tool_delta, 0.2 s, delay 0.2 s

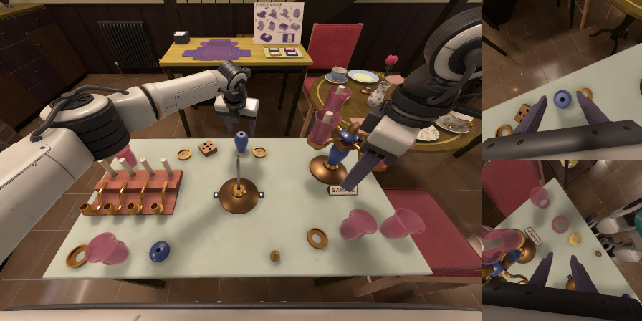R 254 325 223, 0 100 0, -71 0 -71, 45. L 2 435 520, 10 93 36, 97 0 -26, 75. Base. Head 0 50. Camera 552, 0 77 64, 100 0 0

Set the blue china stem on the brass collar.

R500500500500500500500 L485500539500500500500 B500500500
